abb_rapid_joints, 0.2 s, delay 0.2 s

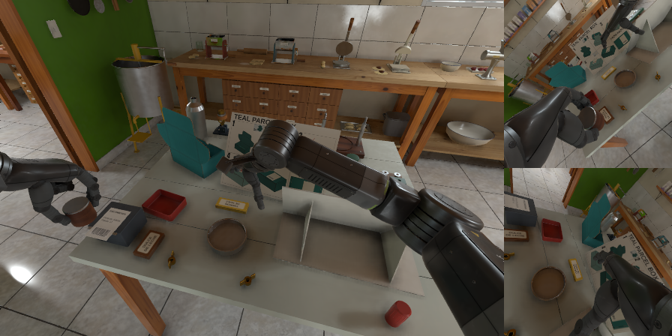R joints 70 25 -64 96 48 -79 40, 536 -37 233, 0 0 -100, 93 38 -1, 96, tips 15 -33 110, 21 126 110, 4 126 112, -13 127 108, -29 120 90. L joints 117 78 -104 118 93 -61 12, 416 298 324, 0 -1 -100, -87 50 0, 37, tips 15 -21 124, 24 -73 125, 6 -73 125, -10 -43 56, -22 -42 51. Torso joints 361. Base. Camera 80 -6 665, 78 -8 -62, -10 -99 0
T_ROB_R: MoveAbsJ [69.9,24.9,-64.4,95.8,48.5,-79.5,40.1], vmax, fine, tool0;
T_ROB_R: g_MoveTo 96.0;
T_ROB_R: Set_thumb [14.7,-32.9,110.3];
T_ROB_R: Set_index [21.0,125.7,110.5];
T_ROB_R: Set_middle [3.8,126.4,111.9];
T_ROB_R: Set_ring [-12.6,127.0,107.9];
T_ROB_R: Set_little [-29.0,119.7,89.6];
T_ROB_L: MoveAbsJ [116.5,78.3,-104.0,118.4,93.3,-61.2,11.6], vmax, fine, tool0;
T_ROB_L: g_MoveTo 36.5;
T_ROB_L: Set_thumb [15.3,-21.4,124.2];
T_ROB_L: Set_index [24.2,-73.0,125.5];
T_ROB_L: Set_middle [6.0,-72.8,124.7];
T_ROB_L: Set_ring [-9.9,-43.1,55.7];
T_ROB_L: Set_little [-21.9,-42.4,50.8];
Set_torso [360.7];
Set_base [0.0,0.0,0.0];

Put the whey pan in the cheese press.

T_ROB_R: MoveAbsJ [63.5,16.8,-70.8,83.8,42.1,-65.7,36.0], vmax, fine, tool0;
T_ROB_R: Set_thumb [14.8,-33.1,110.2];
T_ROB_R: Set_index [21.0,126.0,110.8];
T_ROB_R: Set_middle [3.8,126.4,112.0];
T_ROB_R: Set_ring [-12.7,126.9,108.0];
T_ROB_R: Set_little [-29.6,121.8,86.4];
T_ROB_L: MoveAbsJ [116.8,78.6,-103.5,117.6,94.0,-62.2,10.3], vmax, fine, tool0;
T_ROB_L: g_MoveTo 22.0;
T_ROB_L: Set_thumb [16.3,-36.8,120.9];
T_ROB_L: Set_index [22.7,-63.4,123.2];
T_ROB_L: Set_middle [6.0,-65.4,122.7];
T_ROB_L: Set_ring [-10.2,-42.5,55.8];
T_ROB_L: Set_little [-21.4,-41.9,51.2];
